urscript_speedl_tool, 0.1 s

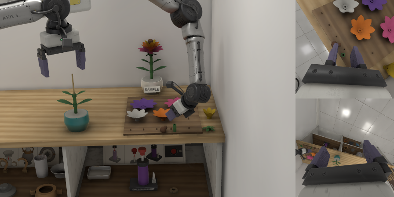R -248 434 1264, 0 100 0, -86 0 -52, 94. L 77 839 1812, -54 70 46, 65 0 76, 36. Base. Camera 927, -1 39 92, 100 3 0

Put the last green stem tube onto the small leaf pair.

speedl(in_tool([0.000, 0.000, 0.000, 0.00, 0.00, 0.00]), a=5) # right
rq_move(0) # right
speedl(in_tool([-0.052, 0.007, 0.037, -0.06, 0.00, 0.07]), a=5) # left
rq_move(166) # left
set_base([0.000, 0.000, 0.00])
